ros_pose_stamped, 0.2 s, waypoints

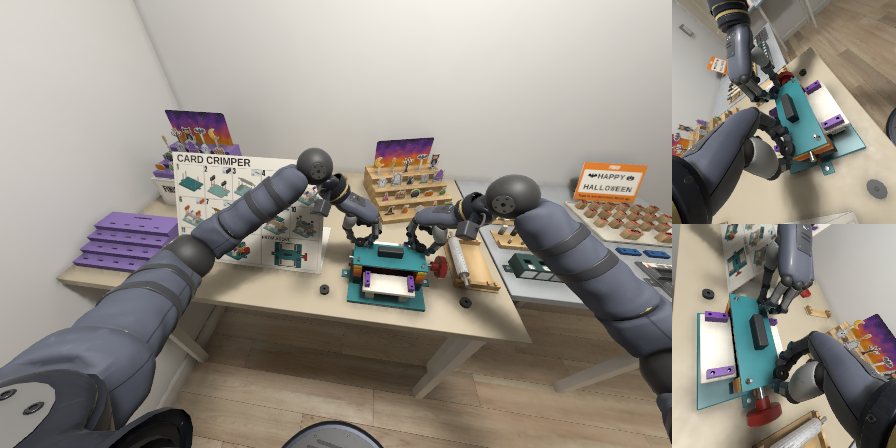R 543 -92 111, 0 -1 -100, 55 84 -1, 18, tips 16 30 124, 24 63 126, 6 63 125, -10 41 65, -21 39 58. L 528 59 111, 0 1 -100, -23 97 1, 16, tips 10 -32 123, 24 -63 125, 6 -63 124, -9 -40 62, -21 -39 56. Base. Camera 131 21 522, 72 18 -67, 25 -97 0
right_pose: {position: {x: 0.5433, y: -0.0915, z: 0.1114}, orientation: {x: 0.286, y: 0.958, z: -0.005, w: 0.000}}
right_gripper: {position: 0.0183}
right_thumb: {thumb_x: 0.0156, thumb_y: 0.0298, thumb_z: 0.1244}
right_index: {index_x: 0.0238, index_y: 0.0629, index_z: 0.1256}
right_middle: {middle_x: 0.0062, middle_y: 0.0631, middle_z: 0.1248}
right_ring: {ring_x: -0.0098, ring_y: 0.0406, ring_z: 0.0646}
right_little: {little_x: -0.0211, little_y: 0.0391, little_z: 0.0581}
left_pose: {position: {x: 0.5277, y: 0.0589, z: 0.1115}, orientation: {x: 0.118, y: -0.993, z: -0.003, w: 0.001}}
left_gripper: {position: 0.0164}
left_thumb: {thumb_x: 0.0100, thumb_y: -0.0316, thumb_z: 0.1234}
left_index: {index_x: 0.0238, index_y: -0.0629, index_z: 0.1245}
left_middle: {middle_x: 0.0061, middle_y: -0.0630, middle_z: 0.1244}
left_ring: {ring_x: -0.0094, ring_y: -0.0401, ring_z: 0.0620}
left_little: {little_x: -0.0207, little_y: -0.0393, little_z: 0.0563}
base: {forward: 0.0000, left: 0.0000, turn_left: 0.000}

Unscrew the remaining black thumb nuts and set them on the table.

right_pose: {position: {x: 0.5445, y: -0.0910, z: 0.1117}, orientation: {x: 0.048, y: 0.999, z: 0.000, w: 0.000}}
right_gripper: {position: 0.0023}
right_thumb: {thumb_x: 0.0161, thumb_y: 0.0476, thumb_z: 0.1184}
right_index: {index_x: 0.0222, index_y: 0.0534, index_z: 0.1220}
right_middle: {middle_x: 0.0061, middle_y: 0.0560, middle_z: 0.1213}
right_ring: {ring_x: -0.0098, ring_y: 0.0407, ring_z: 0.0617}
right_little: {little_x: -0.0201, little_y: 0.0396, little_z: 0.0553}
left_pose: {position: {x: 0.5276, y: 0.0574, z: 0.1117}, orientation: {x: 0.348, y: -0.937, z: -0.003, w: 0.001}}
left_gripper: {position: 0.0005}
left_thumb: {thumb_x: 0.0194, thumb_y: -0.0514, thumb_z: 0.1169}
left_index: {index_x: 0.0218, index_y: -0.0532, index_z: 0.1220}
left_middle: {middle_x: 0.0061, middle_y: -0.0529, middle_z: 0.1209}
left_ring: {ring_x: -0.0099, ring_y: -0.0400, ring_z: 0.0594}
left_little: {little_x: -0.0202, little_y: -0.0402, little_z: 0.0544}
base: {forward: 0.0001, left: 0.0000, turn_left: 0.000}
